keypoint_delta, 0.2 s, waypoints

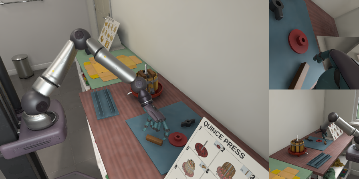R 60 667 676, -19 93 -32, 85 0 -53, 93, tips 15 -6 125, 23 102 126, 6 103 126, -10 40 66, -21 39 59. Base. Camera 736, -3 53 85, 100 5 0

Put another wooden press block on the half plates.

R499524501505499497498499503t500505501i500498501m500498500r500500499l500500499 B500500500
